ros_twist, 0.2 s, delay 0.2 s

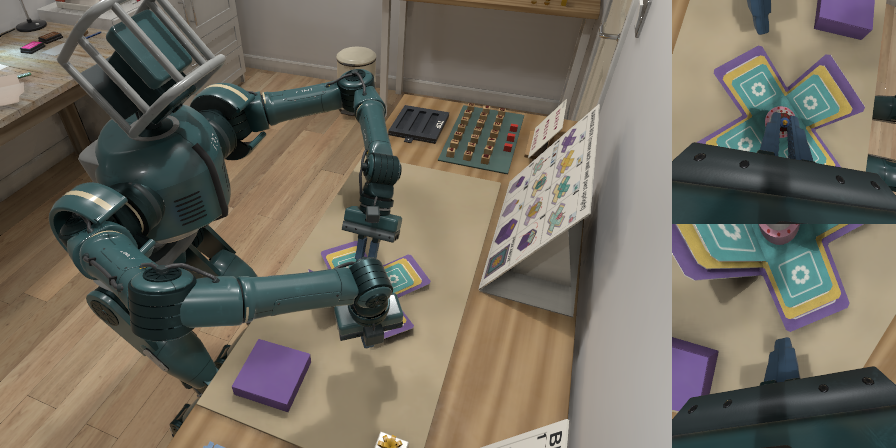R 534 -126 50, -7 19 -98, 82 57 5, 0. L 469 23 76, 1 -50 -87, -100 -1 0, 12. Base. Camera 724 -663 837, -31 69 -66, 92 39 -3

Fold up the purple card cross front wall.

right_twist: {linear: {x: 0.078, y: 0.053, z: -0.017}, angular: {x: -0.20, y: -0.02, z: 0.29}}
right_gripper: {position: 0.000}
left_twist: {linear: {x: 0.000, y: 0.000, z: 0.000}, angular: {x: 0.00, y: 0.00, z: 0.00}}
left_gripper: {position: 0.008}
cmd_vel: {linear: {x: 0.000, y: 0.000}, angular: {z: 0.00}}
